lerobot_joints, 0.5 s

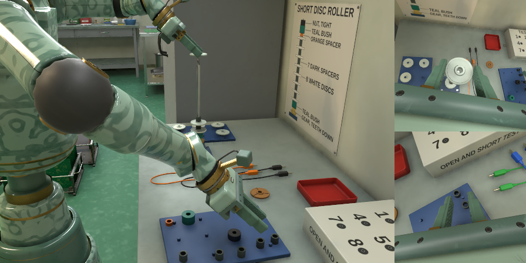R joints 64 65 -100 102 25 -62 -60, 505 -424 72, 66 -28 -69, -39 -92 1, 28. L joints 94 32 -86 119 75 -92 -80, 517 45 348, 68 -24 -69, -32 -95 1, 50. Torso joints 374. Base. Camera 211 -945 501, 27 89 -37, 96 -29 0
{"right_j1.pos": 64.0, "right_j2.pos": 65.0, "right_j3.pos": -100.4, "right_j4.pos": 101.8, "right_j5.pos": 24.8, "right_j6.pos": -61.9, "right_j7.pos": -59.7, "right_grip.pos": 26, "left_j1.pos": 94.5, "left_j2.pos": 31.7, "left_j3.pos": -85.6, "left_j4.pos": 119.5, "left_j5.pos": 75.2, "left_j6.pos": -92.4, "left_j7.pos": -79.6, "left_grip.pos": 45, "t1.pos": 374.4, "forward.pos": 0.0, "left.pos": 0.0, "turn_left.pos": 0.0}

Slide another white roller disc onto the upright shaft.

{"right_j1.pos": 63.2, "right_j2.pos": 64.9, "right_j3.pos": -100.5, "right_j4.pos": 100.4, "right_j5.pos": 23.4, "right_j6.pos": -60.5, "right_j7.pos": -59.3, "right_grip.pos": 26, "left_j1.pos": 94.4, "left_j2.pos": 31.7, "left_j3.pos": -85.6, "left_j4.pos": 119.5, "left_j5.pos": 75.2, "left_j6.pos": -92.4, "left_j7.pos": -79.5, "left_grip.pos": 43, "t1.pos": 374.4, "forward.pos": 0.0, "left.pos": 0.0, "turn_left.pos": 0.0}
